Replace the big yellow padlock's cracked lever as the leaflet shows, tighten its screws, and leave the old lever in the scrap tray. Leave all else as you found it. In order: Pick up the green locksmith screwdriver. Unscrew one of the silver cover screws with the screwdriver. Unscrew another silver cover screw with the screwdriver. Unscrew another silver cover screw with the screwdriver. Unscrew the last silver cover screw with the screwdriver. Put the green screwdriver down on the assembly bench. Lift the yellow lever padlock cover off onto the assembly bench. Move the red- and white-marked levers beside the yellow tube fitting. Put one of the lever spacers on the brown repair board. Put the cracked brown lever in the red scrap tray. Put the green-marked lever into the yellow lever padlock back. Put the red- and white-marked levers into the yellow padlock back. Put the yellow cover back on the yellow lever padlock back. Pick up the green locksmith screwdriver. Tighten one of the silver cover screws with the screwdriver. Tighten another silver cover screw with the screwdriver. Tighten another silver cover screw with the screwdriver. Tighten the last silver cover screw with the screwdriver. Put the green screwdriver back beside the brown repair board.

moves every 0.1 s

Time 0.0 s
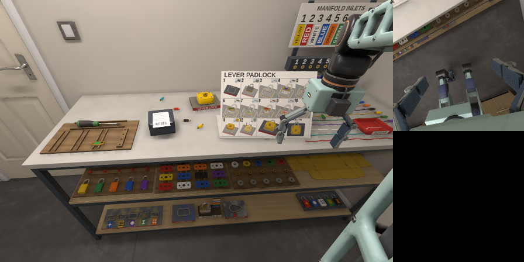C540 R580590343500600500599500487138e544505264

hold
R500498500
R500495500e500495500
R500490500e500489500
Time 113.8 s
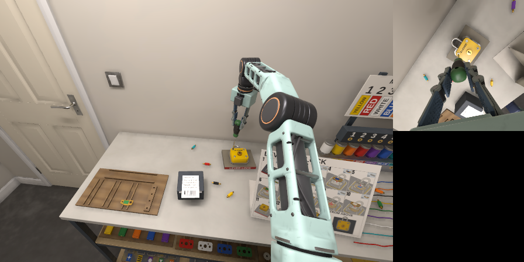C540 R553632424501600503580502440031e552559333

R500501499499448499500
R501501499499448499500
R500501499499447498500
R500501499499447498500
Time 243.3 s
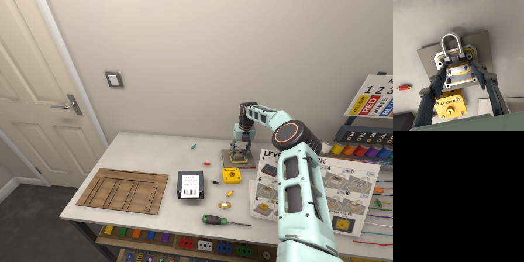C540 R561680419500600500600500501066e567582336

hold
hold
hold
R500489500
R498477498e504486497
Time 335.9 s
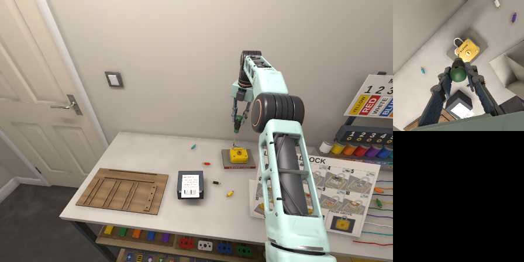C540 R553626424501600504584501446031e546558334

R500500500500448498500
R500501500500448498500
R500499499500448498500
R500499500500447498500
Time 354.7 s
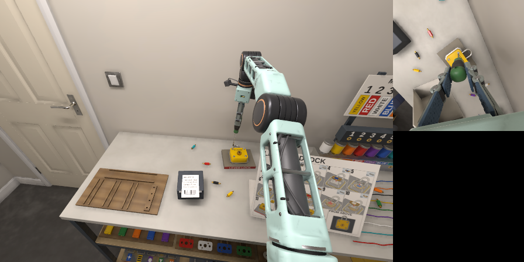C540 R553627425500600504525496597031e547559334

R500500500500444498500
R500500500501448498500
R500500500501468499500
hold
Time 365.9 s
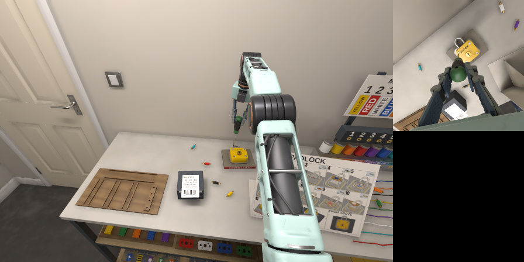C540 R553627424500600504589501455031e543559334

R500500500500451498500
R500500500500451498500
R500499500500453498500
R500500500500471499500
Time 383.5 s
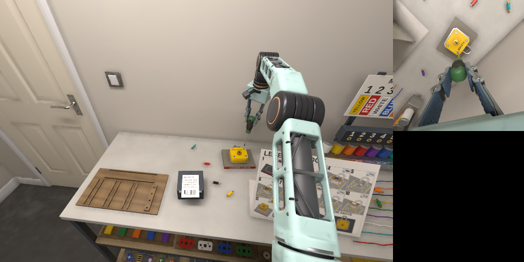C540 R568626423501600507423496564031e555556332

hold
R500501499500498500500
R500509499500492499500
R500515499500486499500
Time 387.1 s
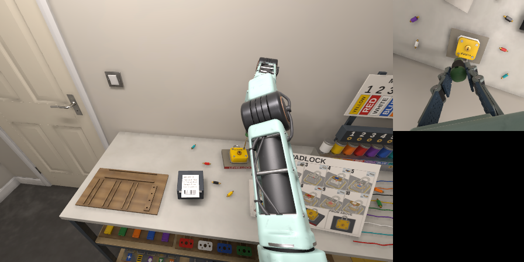C540 R569632423500600506413503451031e541559334

R499484500500475498500
R501495500499456497500
R500500500499447497500
R500500500500445497500
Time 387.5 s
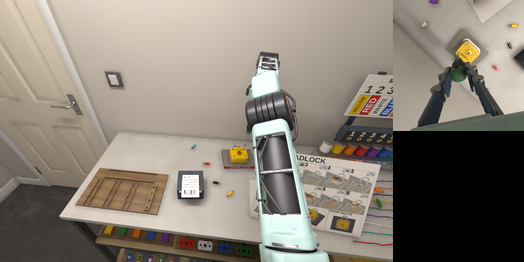C540 R568627423501600506454505412031e543559334

R500499500500445497500
R500499499500445496500
R500500500500446496500
R500499500499445497500
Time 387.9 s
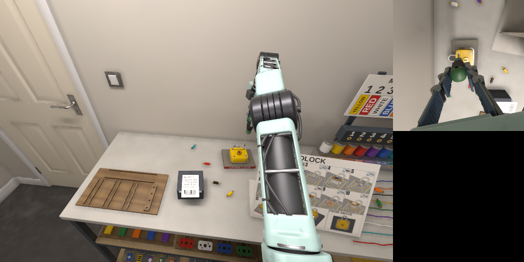C540 R568627423501600506534505406031e545557334

R500500500499444497500
R500501500500445497500
R500500500500445496500
R500499500500445496500
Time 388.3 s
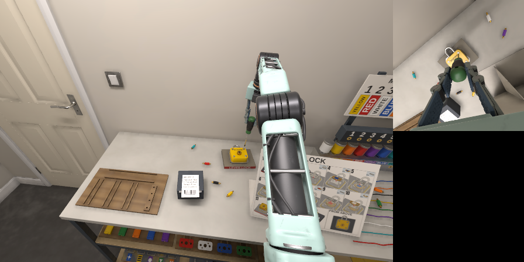C540 R568627423501600506593501463031e547557334

R500499500500445497500
R500499500500445497500
R500499500500445496500e500499500
R500500500500445496500
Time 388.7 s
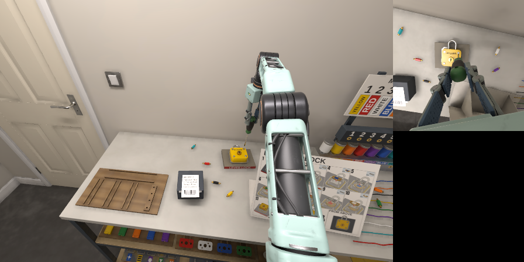C540 R568627423501600506590496543031e548557333

R500500500499444496500
R501500499499446496500
R500501500500445496500
R500500500500445497500
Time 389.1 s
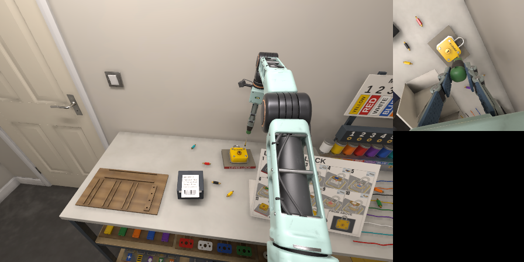C540 R569627423502600506538494593031e550556332

R500499500500445497500
R500500500500448497500
R500499500500468498500
hold
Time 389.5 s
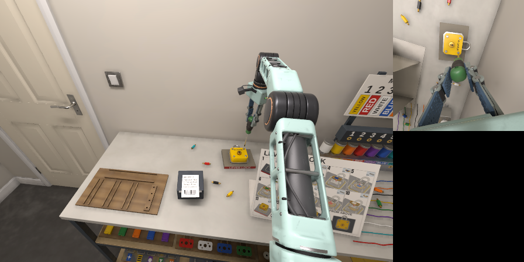C540 R568627423501600506460495591031e552556332

R500500500
R500500499500500500500
hold
hold
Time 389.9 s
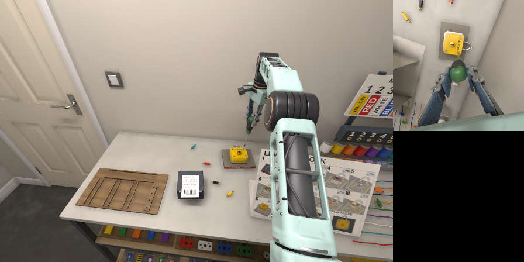C540 R568627423501600506459495591031e552555332

R499508501500492499500
R499515502500486499500
R499515501500490500500
R500510500500500500500
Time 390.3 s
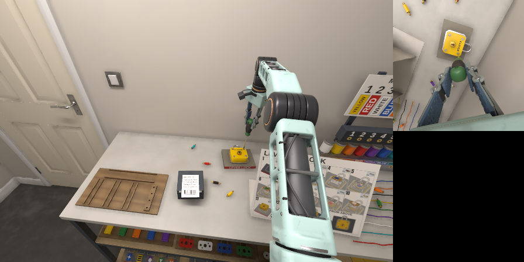C540 R568631423501600506447495585031e552557332

R501505500500522501500
R500503500500543503500
R500502500500552503500
R499502500500554503500
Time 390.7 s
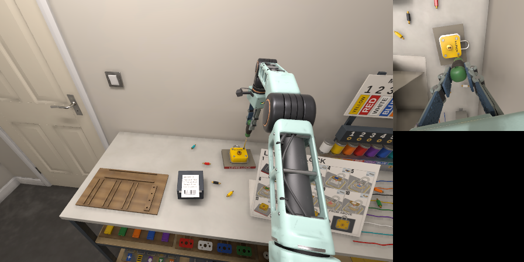C540 R568632423501600506487494599031e551557333

R500502500500554503500
R500502500500554503500
R500502500500554503500
R500502500500553503500
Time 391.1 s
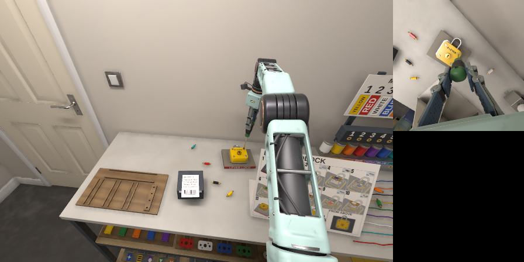C540 R568632423501600506570495571031e549557333

R500502500500554504500e492502502
R500502500500555504500
R499502501500554503500
R499502501500554503500
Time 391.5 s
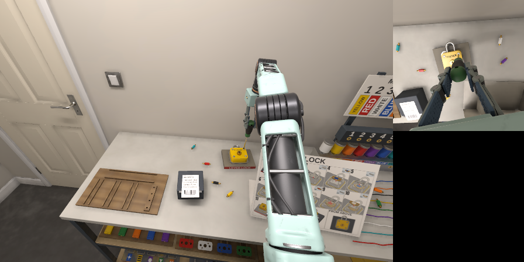C540 R568633423501600506600499498031e546559334

R500502500500554503500
R500502500501554504500
R500502500501555504500
R499502501500554503500
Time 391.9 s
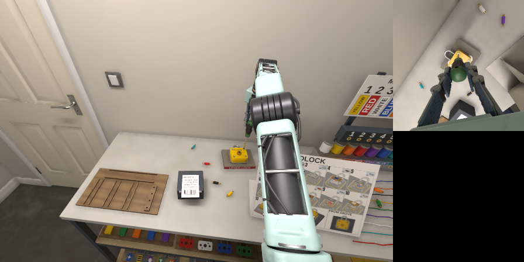C540 R568633423501600506567504426031e544559334

R499502501500554503500
R500502501501553503500
R501502501501554504500
R500502501500555504500
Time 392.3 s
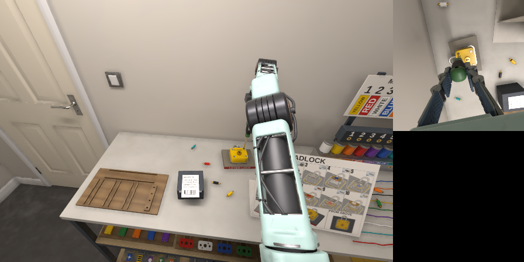C540 R568633423500600506492506400031e543560335

R500501501500554503500
R499501501501549503500
R500500500501526501500
R500497501500504500500
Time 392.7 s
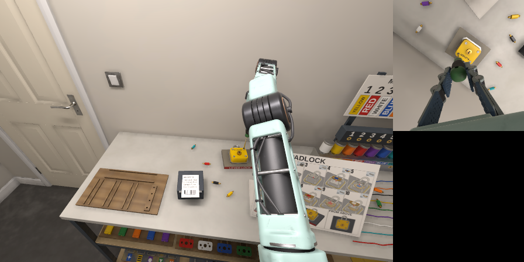C540 R568633423501600506434505425031e541560335

R500488501500495500500
R500481500500492500500
R500485499500475498500
R500495500500456497500
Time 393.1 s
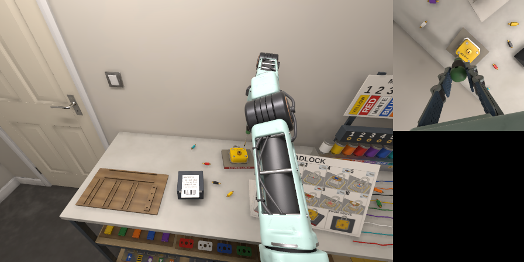C540 R568627423501600506450506414031e543559335

R500500501500446497500
R500499500500445497500
R500499499500445496500e501500501
R500500500500445496500
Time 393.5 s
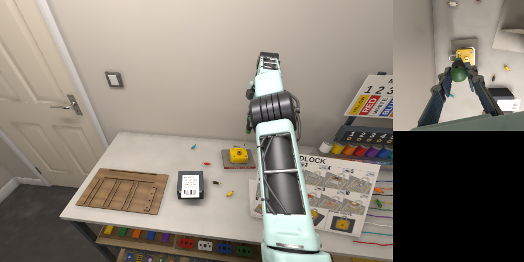C540 R568627423501600506529506405031e544558334

R499501500499445496500
R500500500499445496500
R500500499499445497500
R500499500500445497500
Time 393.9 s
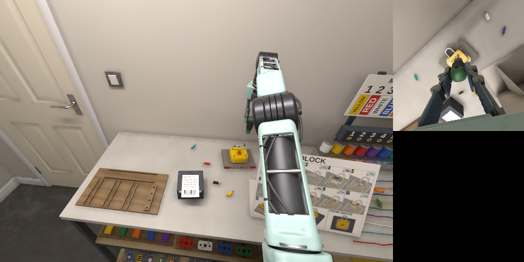C540 R568627423501600505590501457031e546559334

R501499500500444497500
R500500500500446496500
R499500500500446496500
R499499500499445496500
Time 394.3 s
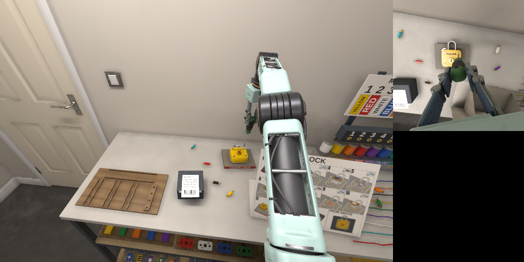C540 R568627423501600506592496539031e548557333

R501499500499445497500
R500501500500444497500
R500500500500444497500
R500499500500444496500
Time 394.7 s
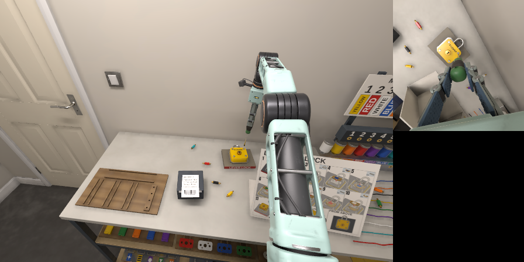C540 R568627423501600506532494594031e550557333

R500500500500445496500e500496499
R499500500500446497500
R499499500500445497500
R500500500500448497500
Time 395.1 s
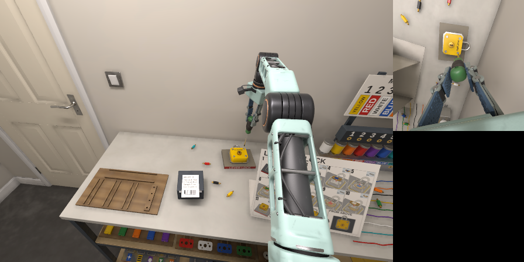C540 R568627423501600506462495592031e551557333

R501500500500468498500
R500500500500489499500
hold
hold
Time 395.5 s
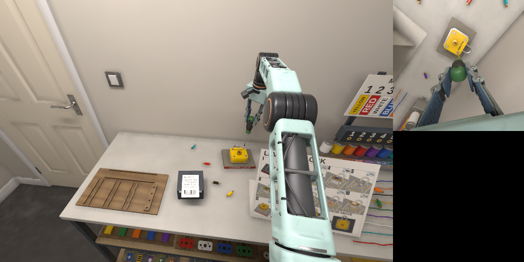C540 R568627424501600506429496570031e552556332

R500507499500492499500
R499514498500485499500
R500515499500490500500
R500510500500500500500
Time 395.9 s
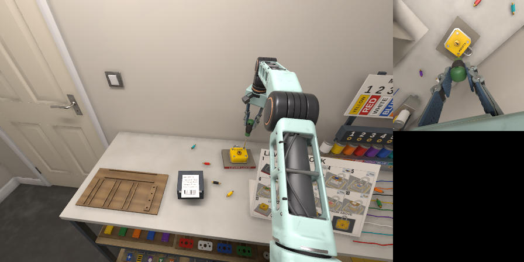C540 R568631423501600506420497560031e552556332

R500505500500522501500
R500502500500542503500
R500502500500551503500
R500502500500553503500
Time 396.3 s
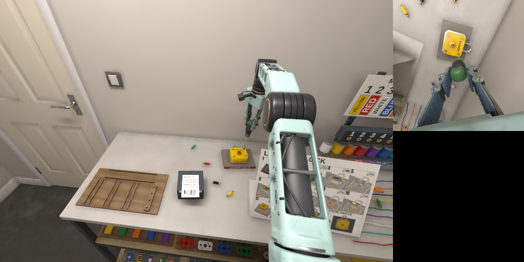C540 R568633423501600507451495587031e551556333

R500502500500553503500
R500502500500553503500
R500502500500554503500
R500501500500553503500
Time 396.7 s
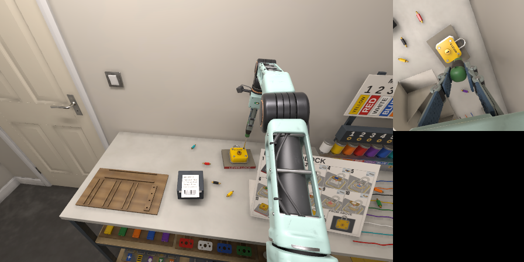C540 R568633423502600506538494592031e548557333

R500501500500553504500
R500501500500553503500
R500501500500552503500e491503503
R500501500500553503500
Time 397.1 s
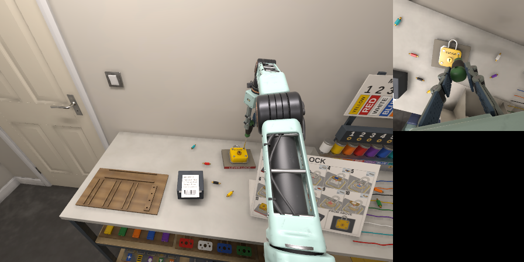C540 R568633423501600506593497537031e546557334

R500501500500553503500
R500501500500553503500
R500501500500554504500
R500501500500553504500
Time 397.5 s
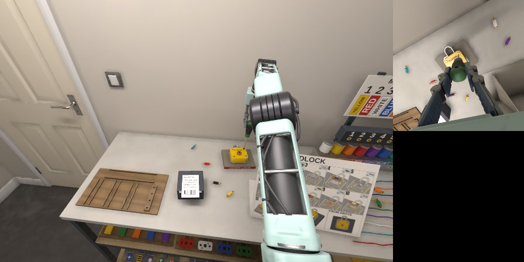C540 R568633423501600506595501468031e544559334

R500501500500552503500
R500501500500552503500
R500501500500552504500
R500501500500553504500
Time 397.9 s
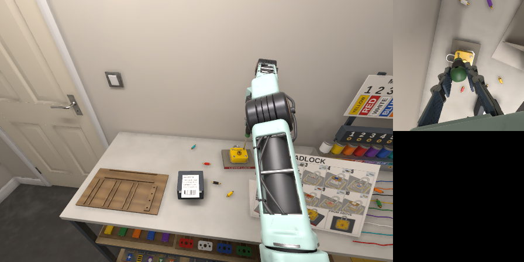C540 R568633423501600506534505406031e543559335

R499501500500553503500
R499501500500552503500
R500501500500552503500
R500501500500553504500e493505501
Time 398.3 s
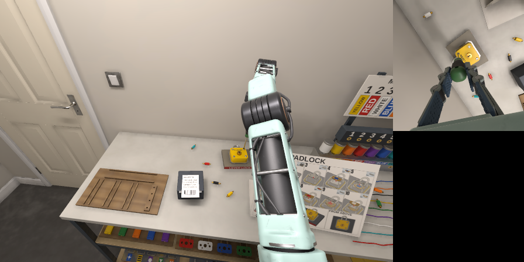C540 R568633423501600506456506410031e541560335

R500501500500553504500
R499501500500549503500
R499499500
R500497500500502500500
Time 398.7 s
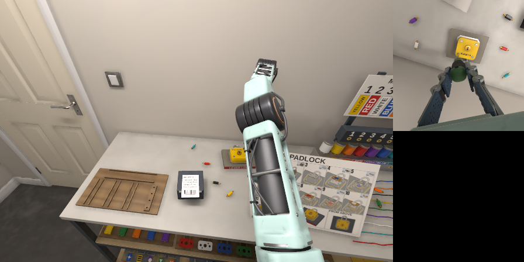C540 R568633423501600506411504454031e538561335

R500488500500495500500
R501480500500493500500
R501484500500477498500
R500495500500459497500
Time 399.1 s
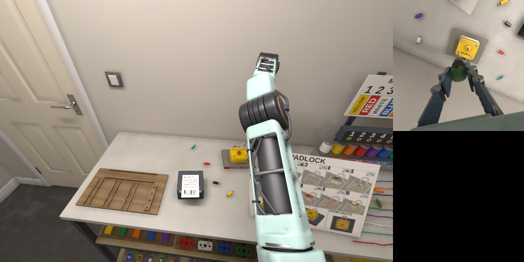C540 R568627423501600506422505438031e540560335

R500500500500452497500
R500500500500451497500
R500499500500450497500
R500499500499450497500
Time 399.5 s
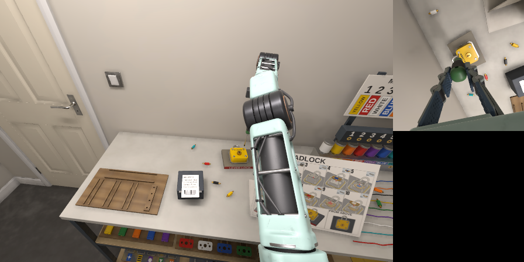C540 R568627423501600506485506401031e542559334

R500500500499450497500
R500501500500450497500
R500499500500450497500
R500499499500451497500
